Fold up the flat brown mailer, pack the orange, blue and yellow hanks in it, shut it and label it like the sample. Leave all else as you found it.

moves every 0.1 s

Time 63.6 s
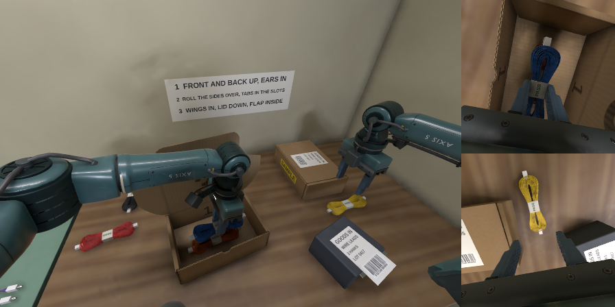C538 R589606351500600500532500405061e622550284 L493621323484598493461500592026e435552295

R529515508 L499533502
R520513506500501500500 L499524501500500500522
R510507503500501500500 L499513500
hold
R500500500 L499501500
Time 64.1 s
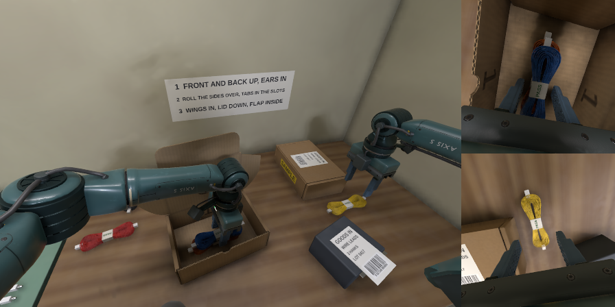C538 R597611353500600500530500405061e623550283 L493630323484598493461500592048e437558294

hold
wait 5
L500498500
L500489500
L500477500
L500465499
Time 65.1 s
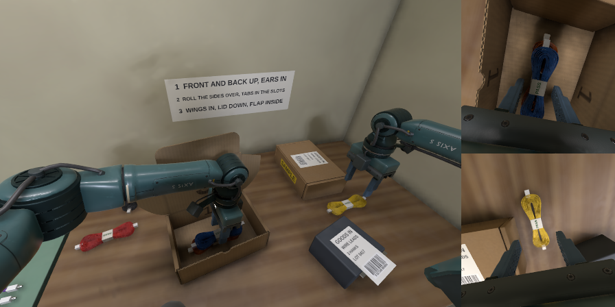C538 R597611353500600500530500405061e623551283 L493625323484598493460500592048e436556294

L497458498
L487455493500500499500
L475458486501500498500
L462471480501500497500
L452484475501500496500
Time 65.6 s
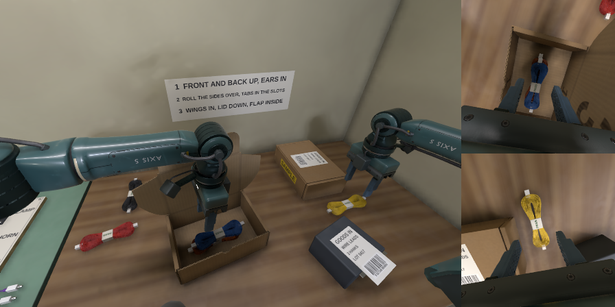C538 R597611353500600500530500405061e623551283 L483604318487599495461499592048e421545292

L448493472501500496500
L447496471501500496500
L447498472501500497500
L447498472501500497500
L449498472501500496500
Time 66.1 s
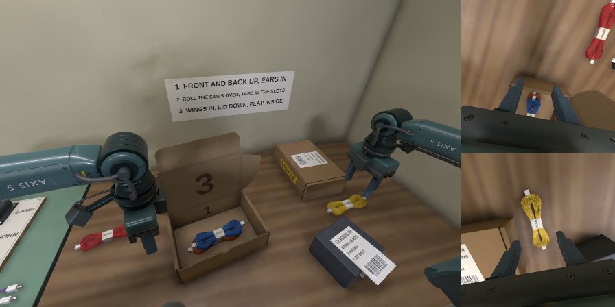C538 R597611353500600500530500405061e623551283 L456601304494600498461499592048e390544274

L450498472501500496500
L456499476501500497500
L463498480500500498500e473496455
L471499485500500499500
L479499489500500499500
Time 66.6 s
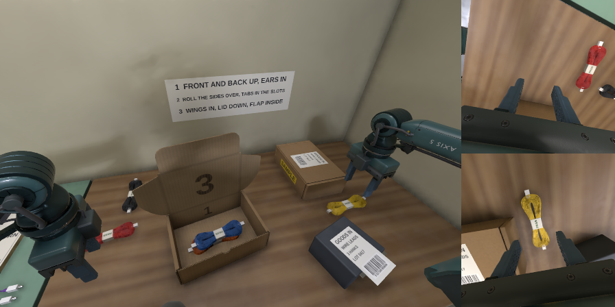C538 R597611353500600500530500405061e623551283 L434600292499600500461500592048e372544249

L490500494
hold
L500500500500500500500
hold
hold
